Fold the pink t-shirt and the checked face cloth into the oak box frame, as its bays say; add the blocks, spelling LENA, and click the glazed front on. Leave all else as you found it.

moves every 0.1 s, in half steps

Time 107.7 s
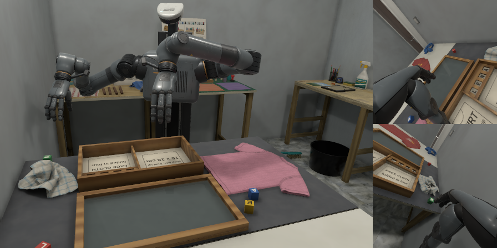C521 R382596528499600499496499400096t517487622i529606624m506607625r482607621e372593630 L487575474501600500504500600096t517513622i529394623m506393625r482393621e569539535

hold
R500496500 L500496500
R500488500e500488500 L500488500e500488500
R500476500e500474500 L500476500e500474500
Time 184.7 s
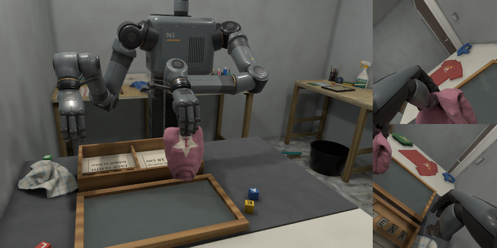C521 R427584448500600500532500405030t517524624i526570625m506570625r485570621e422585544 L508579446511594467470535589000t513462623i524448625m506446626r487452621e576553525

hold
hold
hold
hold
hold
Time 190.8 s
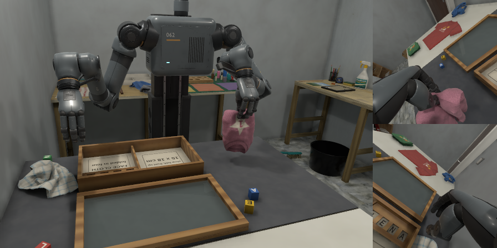C521 R427584448500600500532500405030t517524624i526570625m506570625r485570621e422585544 L560583501494599515468484594000t513462623i524449625m506446626r487452621e597577584

L513536497499500498500e487510532
L510538486
L510540476504500501500
L512540470504500501500
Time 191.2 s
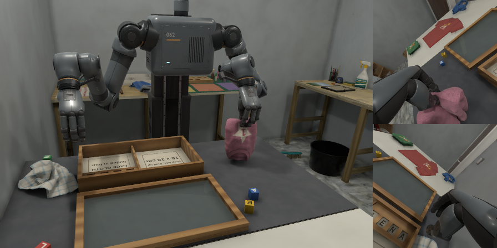C521 R427584448500600500532500405030t517524624i526570625m506570625r485570621e422585544 L563591499495599515468484593000t513462623i524449625m506446626r487452621e595578588

L510538470504500501500
L510538471
L510536471504500501500
L510536470503500503500
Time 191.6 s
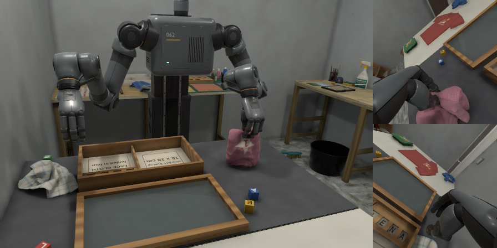C521 R427584448500600500532500405030t517524624i526570625m506570625r485570621e422585544 L565600493494598519469481593000t513462623i524449625m506446626r487452621e594578585

L510534470503500503500
L512534470504500501500
L511532468504500501500
L511534468504500501500
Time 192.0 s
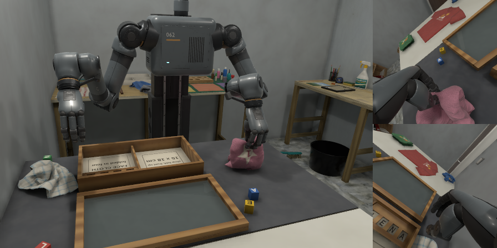C521 R427584448500600500532500405030t517524624i526570625m506570625r485570621e422585544 L568607486493597522469477592000t513462623i524449625m506446626r487452621e593579580

L510534470504500501500
L510534470
L510532470501500502500
L510532470501500502500
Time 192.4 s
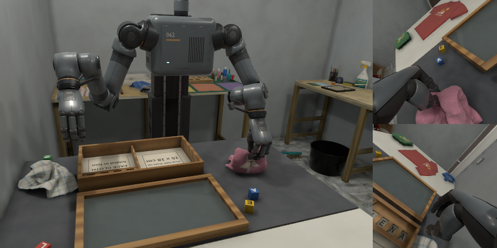C521 R427584448500600500532500405030t517524624i526570625m506570625r485570621e422585544 L570614480492597524469475592000t513462623i524449625m506446626r487452621e592578575

L510532470502500501500
L510534470502500501500
L510534470
L510534470498500499500
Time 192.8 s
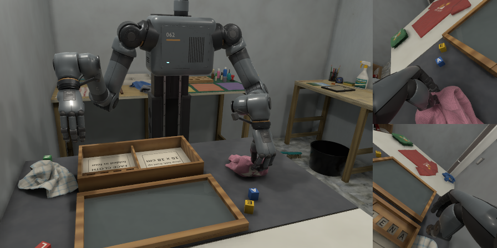C521 R427584448500600500532500405030t517524624i526570625m506570625r485570621e422585544 L572621473491596526469472591000t513462623i524449625m506446626r487452621e591578570

L510530471496500499500
L510526476494500498500
L507520481
L506516487
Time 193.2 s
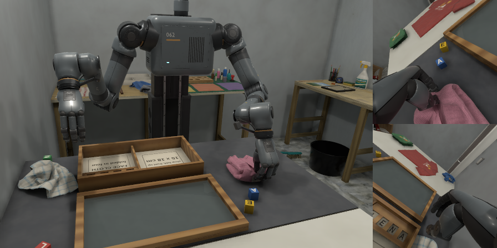C521 R427584448500600500532500405030t517524624i526570625m506570625r485570621e422585544 L574628467492597524470475592000t513462623i524449625m506446626r487452621e590578566

L502508492
hold
L500500500
hold
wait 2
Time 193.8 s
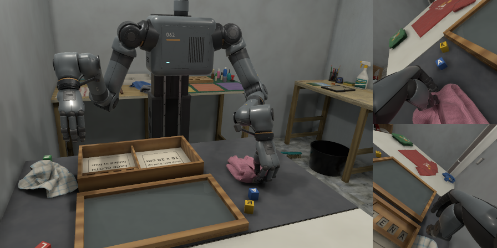C521 R427584448500600500532500405030t517524624i526570625m506570625r485570621e422585544 L574629466492597523469475592000t513462623i524449625m506446626r487452621e589578566

R518498501500498500500t500497500i500502500m500502500r500503500 Lt507474489i499514494m500509495r500499500
R537496501 Lt505489495i500501498m500499497r499492501
R546494500500498500500 Lt504509500i501486500m500491498r498482501
R546494500500496500500t500499500 L502498501t504517500i502482500m500486499r498479500
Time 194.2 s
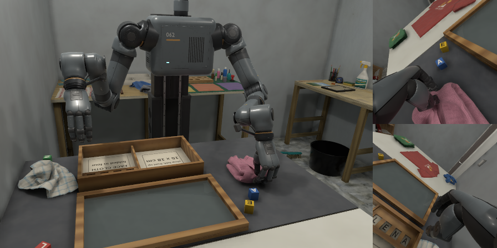C521 R433584448500600500533500406034t517521624i526572625m506572625r485573621e424585544 L574629466492597523469475592002t514462622i524445625m506442624r487444622e589578566

R543494501 Lt503520501i501484500m500486500
R543496501500498500500 Lt501512501i501488500m500489501r499491499
R543496501500498500500 L498498499t500504500i500495500
R545494502500496500500 Lm500498500r500498500
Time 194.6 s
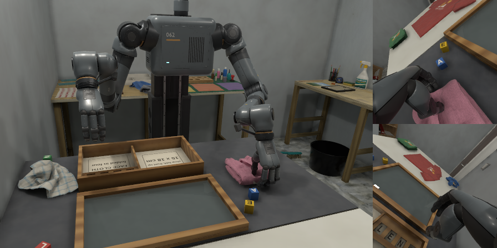C521 R443583448500600500535500406035t517521624i526572625m506572625r485573621e426586542 L574629466492597523469475592036t517480624i526427625m506428625r485428621e589578566

R545494502500496500500 L500498500t500499500
R543496501 L500498500
R541498501500496500500 L500494500498500499500
R541498502 L500490500
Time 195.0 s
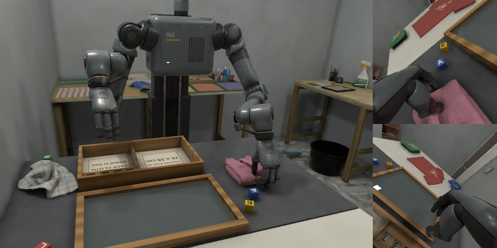C521 R452582448500600500538500407035t517521624i526572625m506572625r485573621e428586540 L574628466492597523469476592036t517479624i526427625m506427624r485427621e590578566

R554500506502494501500 L499488502
R568502508504492501500 L501484502500502500500
R583502507504492501500e530504479 L502482501
R591502509504492501500 L502480501
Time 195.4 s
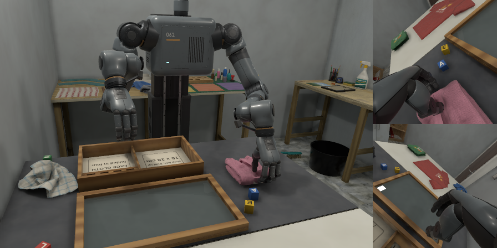C521 R466582450499600502542502409035t517521624i526572625m506572625r485573621e432587537 L574625466493597523470476592035t517479624i526427625m506427624r485427621e590577566

R593504510504492501500 L502480501498502499500
R590506511504490501500 L502480501
R590506511504490501500 L501480502500502500500
R590506511504490501500 L504482501500504500500
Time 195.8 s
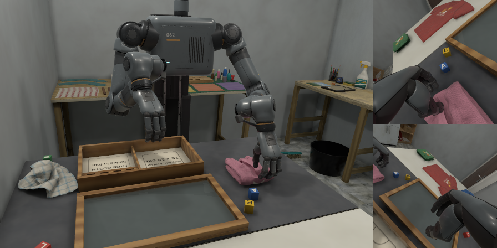C521 R486583452497600505548506413035t517521624i526572625m506572625r485573621e439587532 L575621466493597522471477593035t517479624i526427625m506427624r485427621e591577566

R592508514503492503500 L504484501498506499500
R592510514503492503500e513490466 L504484501498508499500
R589514515504490501500e511488466 L507484504500510500500
R587520515504490501500 L509484504500514500500
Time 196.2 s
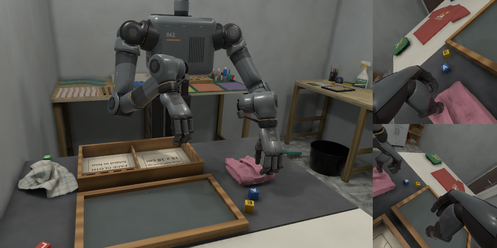C521 R506586455494600508554509416035t517521624i526572625m506572625r485573621e444585525 L576617467495598521477478595035t517479624i526427625m506427624r485427621e593576567

R589526517504490501500e526492474 L511484507498516499500
R590528518503490503500e519486466 L514484508498514499500
R587532517503492503500e525486469 L516486508500514500500
R585536516504492501500e521482466 L516488508500514500500
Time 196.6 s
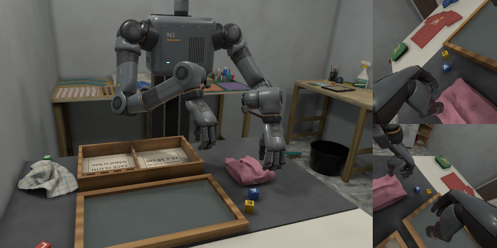C521 R525592458491599510559513420035t517521624i526572625m506572625r485573621e450582518 L579614468497598521487479597035t517479624i526427625m506427624r485427621e597574569

R583540516504490501500e523482467 L516490510500514500500
R581540515504490501500e524478463 L518492511498514499500
R579544515504492501500e530478466 L518496511498516499500
R573546513504492501500e530474466 L520500511500516500500e521486514
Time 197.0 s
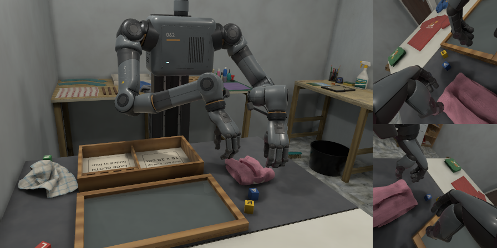C521 R543601461488599513564517425035t517521624i526572625m506572625r485573621e455578510 L583612470500598520498480598035t517479624i526427625m506427624r485427621e600572572

R567548513504492501500e527474468 L518504511500516500500
R555548510504494501500e523474469 L516508510500514500500
R541540509502494501500e518476472 L513508507500512500500
R528530505502496501500e510478476 L511506507500508500500
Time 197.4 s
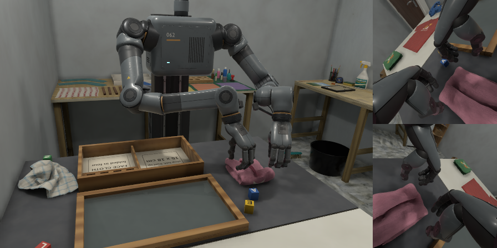C521 R555611463486598515567521429035t517521624i526572625m506572625r485573621e461572504 L587614472502598521509479597035t517479624i526427625m506427624r485427621e603570574

R514516502e504488486 L505504503500504500500
hold
hold
hold
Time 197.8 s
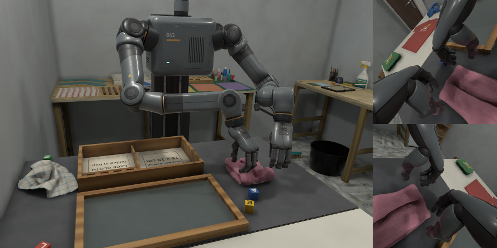C521 R557613464486598515568521429035t517521624i526572625m506572625r485573621e461570502 L587614473502598521511479597035t517479624i526427625m506427624r485427621e604570574

R502502499501502498500t500498500i500502500m500502500r500502500 L500502500499500502500t500502500i500498500m500498500r500498500
R509506496502502494500 L499506498498498506500
R514510493504504491500 L499510496499494510500
R515512491507508489500e501496496 L500512494499492512500
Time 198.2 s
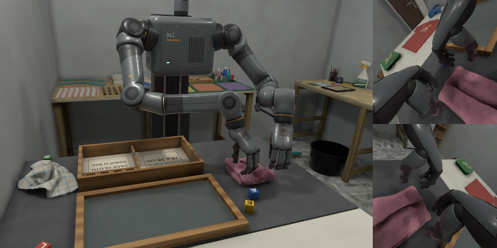C521 R558614463489598516567520429038t517520624i526574625m506574625r485575621e462571502 L587615473499598520510480597038t517481624i526426625m506426624r485426621e603570575

R517516492507510487500e498494493 L498516491496492514500
R515520491506510487500e497496497 L498518493496490515500
R514520495506508485500 L499520496498490516500
R511520497508508486500 L499520498496492514500
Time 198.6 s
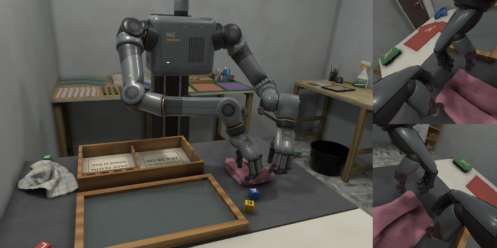C521 R562618461500597522564517425039t517519624i526574625m506574625r485575621e462570502 L586619471486597518505483598039t517481624i526425625m506425624r485425621e601572575

R506522500505508489500 L499522498497494512500
R504524501502504492500 L500524500498496508500
R503524503e498504501 L500524500
R502526501e497498495 L498526499498498499500
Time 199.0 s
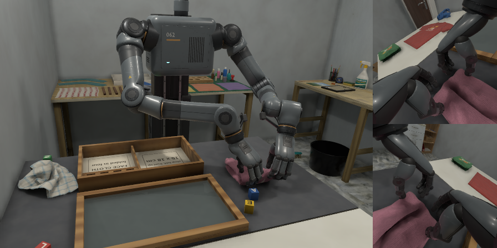C521 R564623462507597525563515424039t517519624i526574625m506574625r485575621e461572504 L586624471479597516503485599039t517481624i526425625m506425624r485425621e599574576

R500524500498502499500e497496495 L498526499498500499500
R501522502e497496497 L499524502498500499500
R499518502e499498498 L499518502
R499514502 L499514502
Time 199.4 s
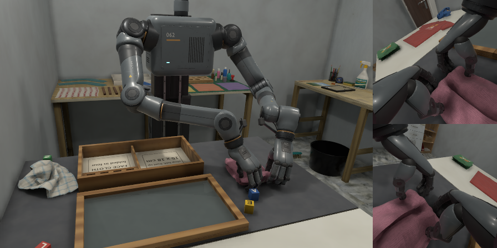C521 R564628462507597524562514423039t517519624i526574625m506574625r485575621e461571503 L586629471480597515502486599039t517481624i526425625m506425624r485425621e598575577

hold
L500502500
hold
Rm500501500
R499504502t500503500i500496500m500497500r500498500 Lt500496500i500503500m500502500r500502500
Rt500506500i499494500m500495500r500496500 L499502502t500494500i500505500m500505500r500505500
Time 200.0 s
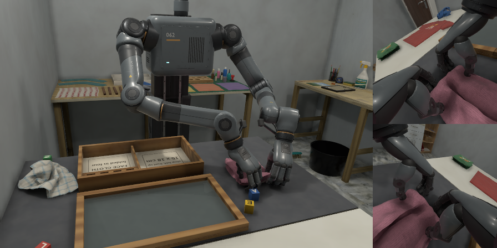C521 R564628462507597524562514423036t517520624i526572625m506573625r485574621e461571503 L586630471480597514502486599037t517480624i526427625m506426624r485426621e598575577

R499504504i499494500m500495500 Li500505500
Rt500505500i499494500m500495500r500496500 L499502504t500495500i500505500m500505500r500505500
R497502503t500505500i499494500m500495500r500496500 L499500504t500495500i500505500m500505500r500504500
R497502505i499494500m500495500r500496501 L499500502i500505500m500505500r500504500
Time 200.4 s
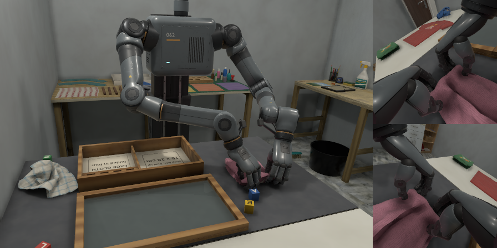C521 R564629462507597524562514423023t517526624i525565625m506566625r485568620e461572503 L585630472480597514502486599025t517474624i525433625m506433624r486432621e598575578

Rt500505500i499493500m500494500r500496501 L499502502t500496500i499505500m500505500r500504500
R499502504t500505500i499493500m500494500r500496500 L499502504t500495500i499506500m500505500r500504500
Rt500505500i499493500m500494500r500495500 Lt500495500i499506500m500505500r500504500
R497502503t500506499i499492499m500494499r500495500 L499502504t500494500i499506500m500505500r500504500
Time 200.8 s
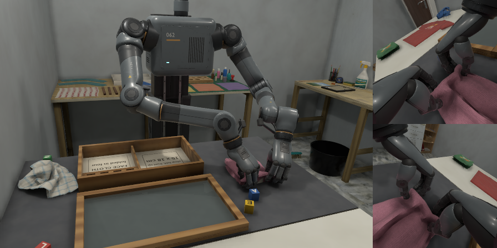C521 R564629463507597524562514423013t516529624i524558626m506559625r486563621e460572503 L585630472480597514502486599016t517471624i525439625m506438625r486437621e598575578

Rt500507500i499492499m500494500r500495500 L499502504t500493499i499507499m500505500r500504500
R499502504i499492499m500495500r500495500 L499502504t500493499i499507499m500505500r500504500
R499502504t501507500i499492499m500495500r500495500 Lt500492499i499508499m500506499r500505500
Rt501503499i499492498m500494499r500495500 L501502504t500495499m500506499r500505500
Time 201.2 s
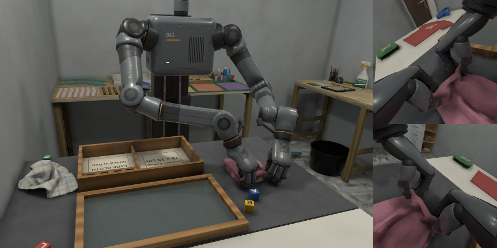C521 R563629464508597524562514423006t516532625i524554626m506555626r487557621e460572504 L585630473480597514502486599008t516468624i524443626m506443625r486443621e598576579

R497502503i500496499m500493499r500495500 L501504504t500498499i499508499m500506499r500505500
Rm500493499r500495500 L499504504i500503499m500506499r500505500
R497502503t501517496i499491497m500497498r501493500 L499504504m500506499r500505500
Rt503528491i499485494m500495496 Lm500506499r500505500
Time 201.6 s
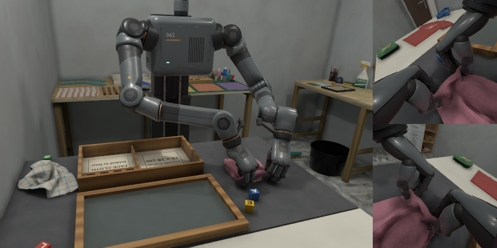C521 R563629464508597524562514423004t516532625i524553626m506552626r487550621e459573504 L585630473480597514502486599008t516470624i524444626m506447625r487449621e598576580

Rt504535487i498481492m500493495 Lm500506499r500505500
Rm500491495 Lt501487497i499509497m500503498
Lt502477492i499515494m500506496
Rt504532486i498480491 Lt503469488i498519492m500508495
hold
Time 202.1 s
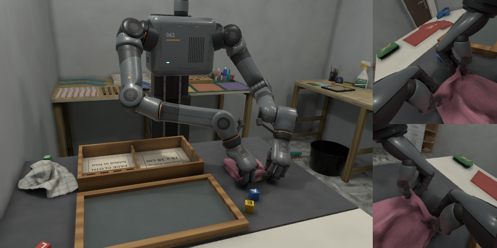C521 R563629464507597524562514423003t516534625i524553626m506553626r487548621e459573504 L585630473480597514502486599004t516468624i524446625m506447625r487453621e598576580

hold
R498496499499500498500 L501494502498500499500m500510495
R498486501497500497500 L501486504t504471488
R497474505497500497500 L500474508496500501500
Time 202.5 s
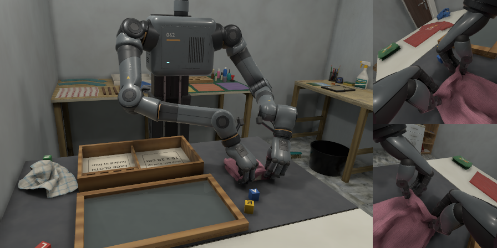C521 R563627465509597523562512423003t516535624i524553626m506554626r487548621e458573504 L585628474480597513502487599004t516467624i524447625m506447625r487453621e598576581

R494464507497500497500 L499464510494500500500
R494458509495500497500 L499456512494500500500
R494454509495500497500 L499452512494500500500
R494452509495500495500 L499452512494500500500
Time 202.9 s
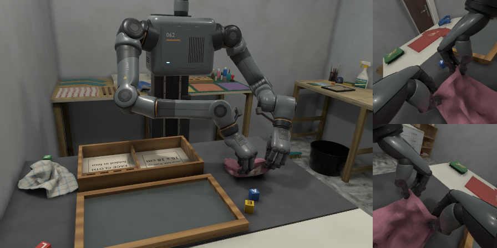C521 R562617467512597519562508422003t516535624i524554626m506554626r487548621e455573504 L584619476479597508502492600003t516466623i524446625m506447625r487453621e600575585

R493454511497500495500 L499452512494500500500
R493454513497500495500m500489495 L498452514494500500500
R493452513495502497500 L498450516493498502500
R493452513495502497500e485496494 L498450514493498502500
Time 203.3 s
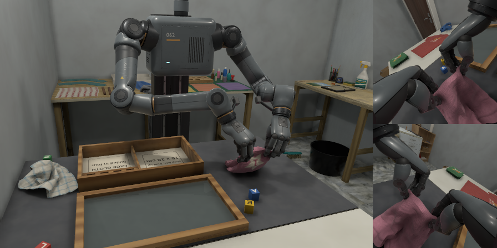C521 R560607469515598516562503421003t516535624i524554626m506554626r487548621e451574504 L583609479478597503501497600003t516466623i524446625m506447625r487453621e601574590

R493452511497500495500 L500450515496498501500
R494452509497500495500m500489494 L501450513496498501500
R494452507497502495500 L502450509496500501500
R495452505497502497500 L500450508496500501500i498519492
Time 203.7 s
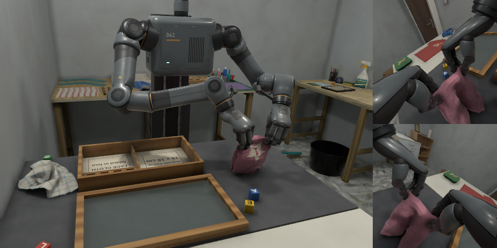C521 R560598471519597514561499421003t516535624i524554626m506554626r487548621e449573503 L583600481477597500501500600003t516466623i524446625m506447625r487453621e603572593

R495450505497502497500 L502448509496498501500
R495448505 L502448509496498501500
R495448503499500498500 L502448507496500501500m500511495
R496452501497500495500 L501450504496500501500
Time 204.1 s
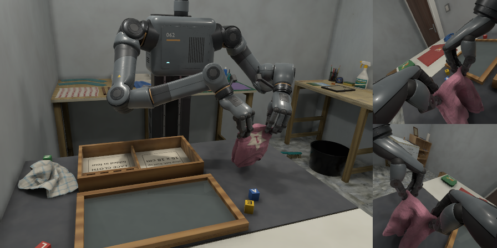C521 R559586473522597511560496420003t516535624i524554626m506554626r487548621e449572502 L582588483476597496500504600003t516466623i524446626m506447626r487453621e604570594

R494456498 L500454500496498501500
R487458493497500497500 L495456495496498501500
R481458487 L486458490
R476464481498500499500 L479462484498500499500
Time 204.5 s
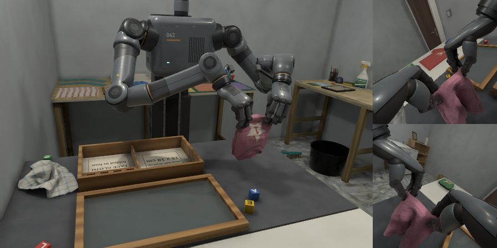C521 R556577471524597509560493420002t516535624i524554626m506554626r487548621e448570500 L580579481476597493499507600003t516466623i524446626m506447626r487453621e605569591

R473470478498500499500e480486489 L478468482496500499500
R476476481e480488491 L481476485
R481484487498500499500 L487482488
R490492491 L493490494
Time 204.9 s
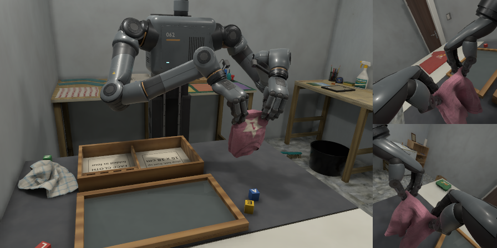C521 R552573468524597508560492420002t516535624i524554626m506554626r487548621e445568499 L576575478476597492499508600003t516466623i524446626m506447626r487453621e606569586

L501496498
hold
hold
hold
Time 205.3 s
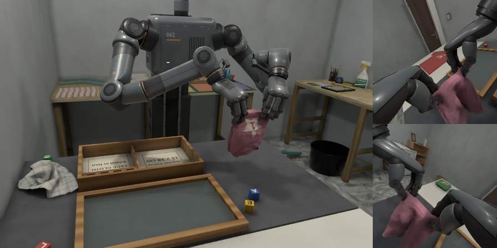C521 R552573468524597508560491420002t516535624i524554626m506554626r487548621e445568499 L576574478476597492499508600003t516466623i524446626m506447626r487453621e606569585

hold
hold
hold
hold
